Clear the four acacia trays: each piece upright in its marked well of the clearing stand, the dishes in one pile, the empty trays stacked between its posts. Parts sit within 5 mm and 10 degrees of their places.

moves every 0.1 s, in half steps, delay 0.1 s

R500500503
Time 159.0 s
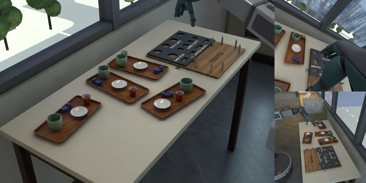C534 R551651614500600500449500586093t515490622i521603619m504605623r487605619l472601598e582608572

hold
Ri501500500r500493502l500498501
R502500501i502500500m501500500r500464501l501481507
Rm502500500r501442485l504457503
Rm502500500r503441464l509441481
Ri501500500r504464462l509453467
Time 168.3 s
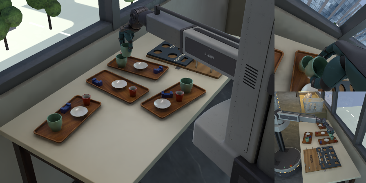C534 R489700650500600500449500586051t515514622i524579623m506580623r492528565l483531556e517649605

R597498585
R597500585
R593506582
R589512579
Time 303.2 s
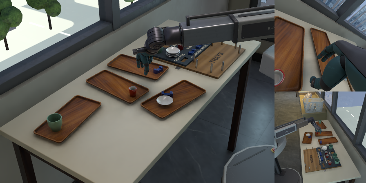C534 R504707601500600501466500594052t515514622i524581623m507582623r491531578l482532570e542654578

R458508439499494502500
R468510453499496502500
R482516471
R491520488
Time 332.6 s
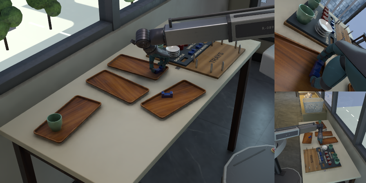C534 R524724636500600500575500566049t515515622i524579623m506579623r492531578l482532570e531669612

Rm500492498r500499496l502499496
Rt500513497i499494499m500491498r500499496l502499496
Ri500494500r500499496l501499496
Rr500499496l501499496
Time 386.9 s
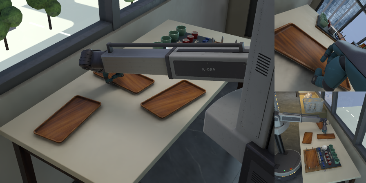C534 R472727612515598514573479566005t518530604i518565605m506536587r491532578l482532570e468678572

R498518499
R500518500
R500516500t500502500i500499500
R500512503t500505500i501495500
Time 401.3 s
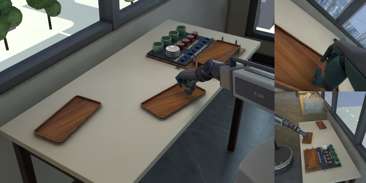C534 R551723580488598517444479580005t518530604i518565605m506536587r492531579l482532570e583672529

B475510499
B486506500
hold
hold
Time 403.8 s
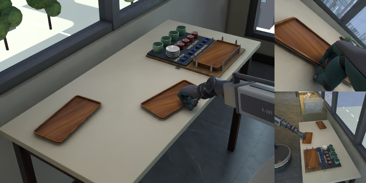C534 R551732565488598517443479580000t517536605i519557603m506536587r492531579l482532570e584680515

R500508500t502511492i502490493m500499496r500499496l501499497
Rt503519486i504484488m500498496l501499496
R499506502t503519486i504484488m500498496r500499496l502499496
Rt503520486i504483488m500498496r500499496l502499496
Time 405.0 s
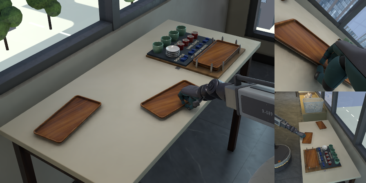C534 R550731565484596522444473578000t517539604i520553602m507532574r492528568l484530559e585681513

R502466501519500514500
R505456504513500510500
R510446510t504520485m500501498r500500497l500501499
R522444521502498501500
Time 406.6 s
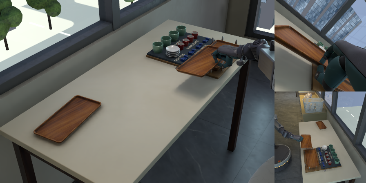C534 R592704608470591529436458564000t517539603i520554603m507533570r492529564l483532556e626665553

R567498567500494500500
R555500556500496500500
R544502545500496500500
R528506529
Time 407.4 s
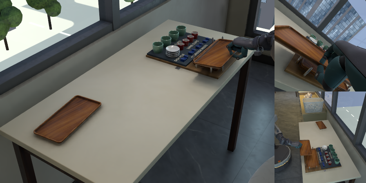C534 R612705627469591528432458560000t517539603i520554603m507533570r492529563l483532556e644667575

hold
hold
hold
hold
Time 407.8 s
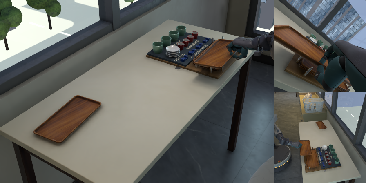C534 R612705627469591528432458561000t517539603i520553603m507533570r492529563l483532556e644667575

R497498500
hold
hold
hold
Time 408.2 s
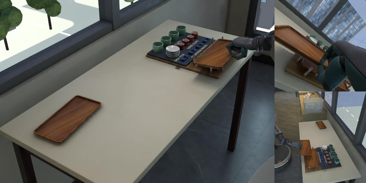C534 R612705627469591528432458561000t517539603i520553603m507533570r492529563l483532556e644667575

B503497500
B512490500
B524480500
B535472500
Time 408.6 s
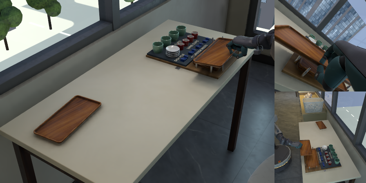C534 R612704630469591528432458560000t517539603i520553603m507533570r492529563l483532556e645667577

B540467501
B540467501
R501494496502498501500 B535471500
Rt504519488i505482481 B525479500
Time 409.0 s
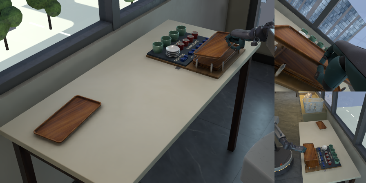C534 R615705653469591528432458560000t517539603i520553603m507533570r492529563l483532556e647667598

R498494496 B512490500
hold
hold
hold
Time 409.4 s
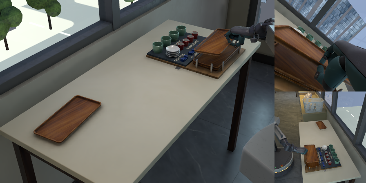C534 R616705658469591528432458560000t517539603i520553602m507533570r492529563l483532556e649666606

hold
hold
hold
hold
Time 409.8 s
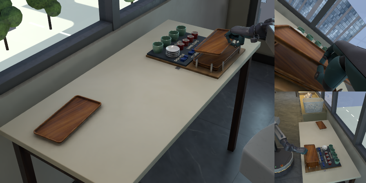C534 R616705658469591528432458560000t517539603i520553602m507533570r492529563l483532556e649667606

R503498500
R507500500
R507510500
R503520500
R500522500
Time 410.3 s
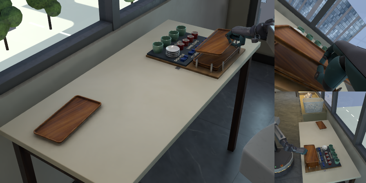C534 R617706658469591528432458560000t517539603i520553602m507533570r492529563l483532556e650668606

R500516500
R500508500
hold
hold
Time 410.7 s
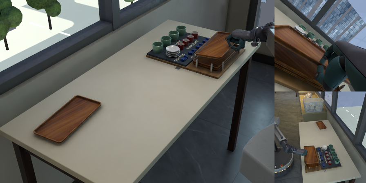C534 R618710658468591528432458560000t517539603i520553602m507533570r492529563l483532556e650671606

hold
R495504506502502501500
R492510511t504519489i505482480
R492522507
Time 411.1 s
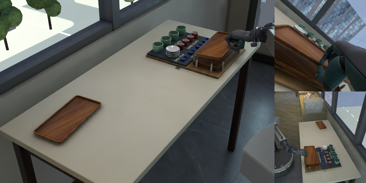C534 R617711659468591529432457560000t517539603i520553602m507533570r492529563l483532556e649672607

R496532502
R500530500
R500522500
R500518500
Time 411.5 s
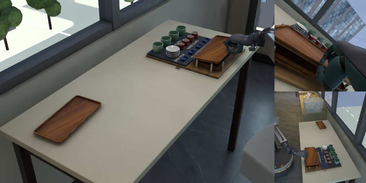C534 R616717660468591529432457560000t517539603i520553602m507533570r492529563l483532556e649677607

R500518500498500499500
R499516502493500492500
R499512502486500485500
R497508500483500482500
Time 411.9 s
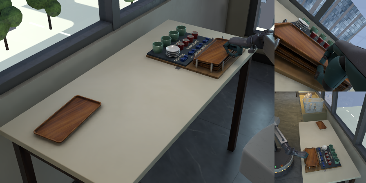C534 R617721660472593525431462562000t517539603i520553601m507533570r492529563l483532556e649679608

R498506499485500484500
R497504500488500486500t504519489i505483483
R499502502491500488500
R500502500
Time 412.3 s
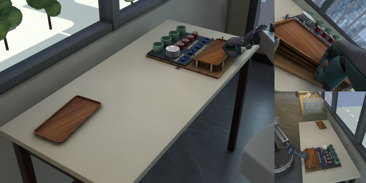C534 R617722659483597515427477565000t518538604i520552601m507533570r492529563l483532556e645675612

hold
hold
Rt504520487
R497502500498500499500t503516491i504486488
R497500500t501506497i501495496
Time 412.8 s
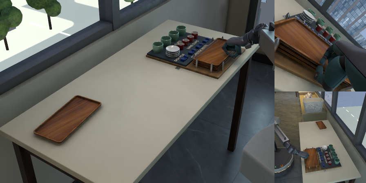C534 R617723659484598514427479565000t518538604i520552601m507533570r492529563l483532556e644674613

Rt500499500i500501500r500500499
Rr500500501
Rt500499500r499500500
Rt500499500i500501500r500500499
Rt500497500i499503501m500500501r500500501l500500501
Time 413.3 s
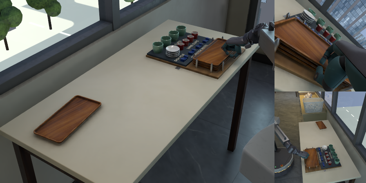C534 R617723659485598514427479565000t517536605i520554601m507533570r492529564l483531556e644674613

R500498500t500493500i498509502m500500503r500500503l500499504
R500494500t500490499i498510502m500501510r500501506l500500508
R500482500t500495499i499507502m500501506l500500505
R497472500t500500499i499502501m499502510r499503506l500501508
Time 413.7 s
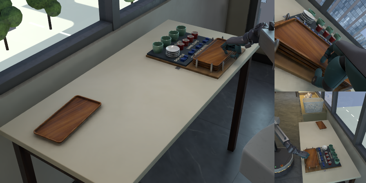C534 R617722659485598514427479565005t517528604i518564604m507533576r492529569l482531561e644673613

R488470493t500503500i500500501m499502507r499502505l500501505
R473470482m499502507
R454478468m500501503r500500502l500501502
R435486457m500501503r500500502l500501502
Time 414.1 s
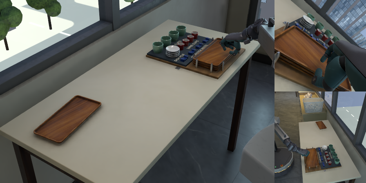C534 R613715657485598514427479565005t517530604i518565605m506535585r491531575l482532567e642668611

R415492444500498500500r500500502
R400494433m500501501r500500502l500500502
R394496428
R392498427499498502500l501500502
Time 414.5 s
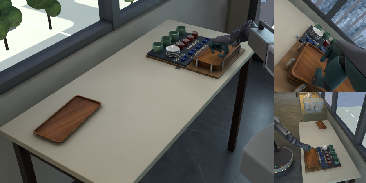C534 R595714644485598514426479564005t517530604i518565605m506536587r491531578l482532569e627666599

R391500426
R391500426500498500500
R391498426500496500500l500500501
R392500427
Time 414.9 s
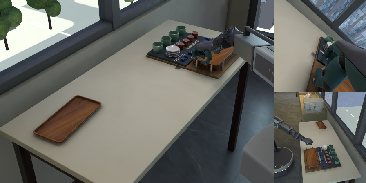C534 R571713628485598514426480564005t517530604i518565605m506536587r491531578l482532570e607665584

R392500427
R391500426499498502500
R391500426
R392502427499498502500
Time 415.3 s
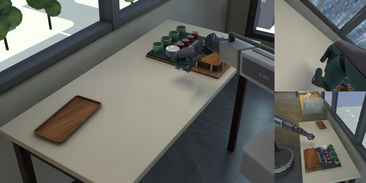C534 R548713611484598513425480562005t517530604i518565605m506536587r491531579l482532570e589665569

R392502427500496500500
R392500427
R392500427499498502500
R392500427499498502500
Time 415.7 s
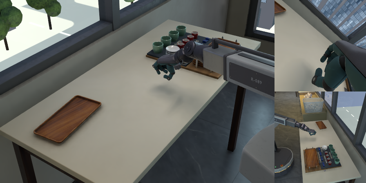C534 R521713594485598513423480561005t517530604i518565605m506536587r491531579l482532570e565665552

R391500426
R391500426499496502500
R392502427
R392502427
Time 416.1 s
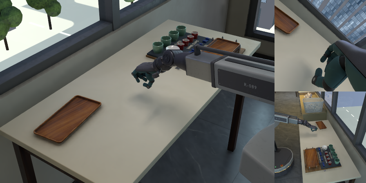C534 R498714577484598512422480560005t517530604i518565605m506536587r491531579l482532570e546665539

R393502425502498501500
R393504425
R394506428499498502500
R394508428
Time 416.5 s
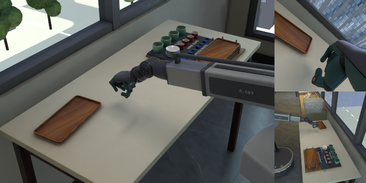C534 R477714563484598513422479559005t517530604i518565605m506536587r491531579l482532570e531666529

R394510428499498502500
R397512431499496502500
R408516436
R419520445
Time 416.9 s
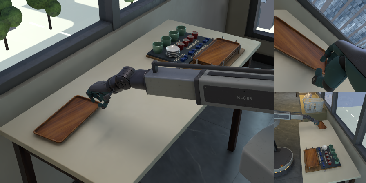C534 R455717547484598512421480558005t517530604i518565605m506536587r491531579l482532570e511668517

R437526458
R456528469
R475528484
R490526493
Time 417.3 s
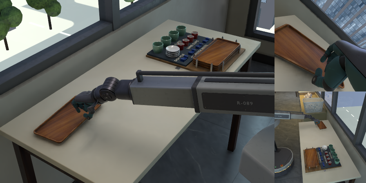C534 R442723539483598512421480558005t517530604i518565605m506536587r491531579l482532570e497673510

R500518500
hold
R500498503
hold
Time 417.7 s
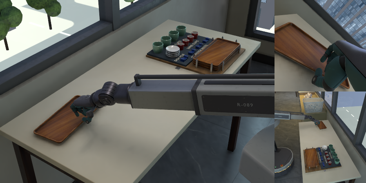C534 R441726538483598512421479558005t517530604i518565605m506536587r491531579l482532570e496676509

hold
hold
R502500504
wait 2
R503498502
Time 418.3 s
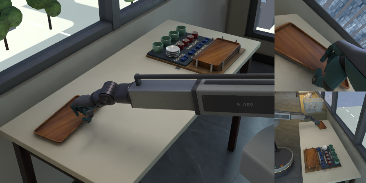C534 R442726538483598512421479558005t517530604i518565605m506536587r491531579l482532570e496676509

hold
hold
R501506498500498500500
R502514497
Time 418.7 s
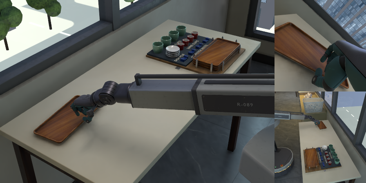C534 R442726538483598512421479557005t517530604i518565605m506536587r491531579l482532570e496676509

R502518497
R504520498500498500500
R504520498
R503516500t500502500i500498500
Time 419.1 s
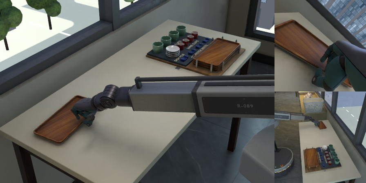C534 R442730537483598512420479556005t517530604i518565605m506536587r491531579l482532570e497680509

R500510503t500505500i500495499
R500506503
R502504501i501495499
R502504501t500502500i501495499
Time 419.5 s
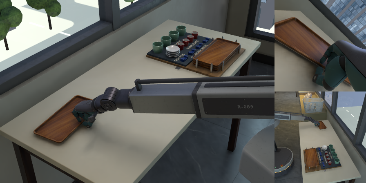C534 R442732537483598512420479556000t517534604i519560604m506536587r491531579l482532570e497681509

Rt501502500i501495499
R500506503t500503500i500496499
Rt500503500i500496499
R502506501t500503498i500497499r500500499
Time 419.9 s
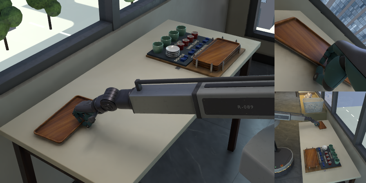C534 R442732537483598512420479556000t517537605i519555603m506536587r491531579l482532570e497681509

Rt501511492i502490493m500499497r500499496l501500497
Rt503518486i504484487m500498496l502499496
Rt503520486i504483487m500498496r500499496
Rt503520486i504483487m500498496r500499496l502499496
R502504501m500498496r500499496l501499496
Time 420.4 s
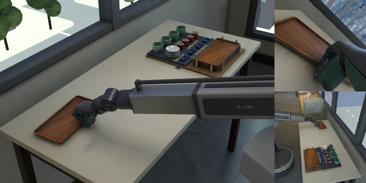C534 R442732537483598512420479556000t518539603i520554601m506535583r492531575l483531567e497682509

Rm500499496r500499496l501499496
R502504501t503520485m500499496r500499496l501499496
R502500501503502502500m500499496r500499496
R502496501505502506500m500499496r500499496l500500498
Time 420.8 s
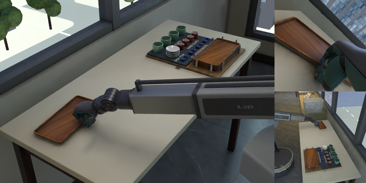C534 R442732537482598512420479556000t517539603i520554601m507533577r492529570l484530561e497682509

R502488501509500512500m500499496r500499496
R502480501511500516500
R502472501514500518500t504520485m500500497r500500496l501501499
R502466501514500521500
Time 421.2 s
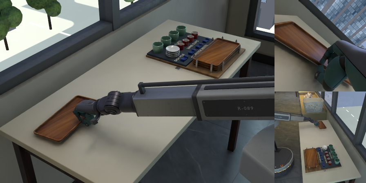C534 R442729537473595519423467555000t517540603i520554602m507532573r492528567l483530559e500683506

R505456504509500514500i505482485m500501498l500501499
R513448510
R529444522i505481483m500500498r500501497
R548448533
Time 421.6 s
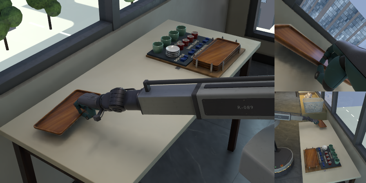C534 R444720539466591524426459552000t517540603i520554603m507533571r492528565l483531557e504680504

R567454547
R583460559500502500500
R594466568
R601474573
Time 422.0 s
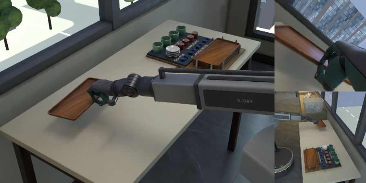C534 R459710549467591524426459553000t517540603i520554603m507532570r492529564l483531557e517671512

R602482574502502501500
R603484572
R603488572500502500500
R603490572500502500500
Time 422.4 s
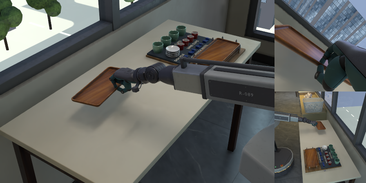C534 R481707564466591525427458554000t517540603i520554603m507532570r492529564l483531557e536667523

R604492575500504500500
R605494573
R605496573t504519486i505481482
R605498573502502501500
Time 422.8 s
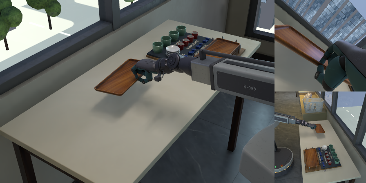C534 R506705582467591525428459555000t517540603i520554603m507532570r492529564l483531557e559665538

R602498574
R602500574501504498500
R603500572
R603498572
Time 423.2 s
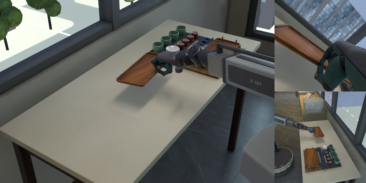C534 R528705597468591526429458556000t517540603i520554603m507532570r492529564l483531557e577666550

R603498572500502500500
R605498573500504500500
R605498573
R602498574
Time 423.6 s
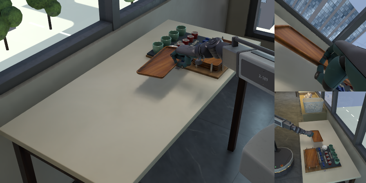C534 R550705613468591526429458557000t517540603i520554603m507532570r492529564l483531557e594666563

R602500574500502500500
R603500572500504500500
R603498572
R602498571
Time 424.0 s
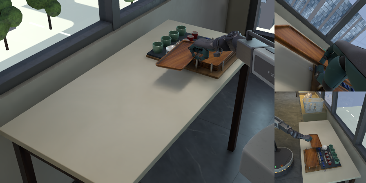C534 R570705626468591526430458558000t517540603i520554603m507532570r492529564l483531557e608666574

R601500573500502500500
R602500574500504500500t504519487
R603498572
R600498570
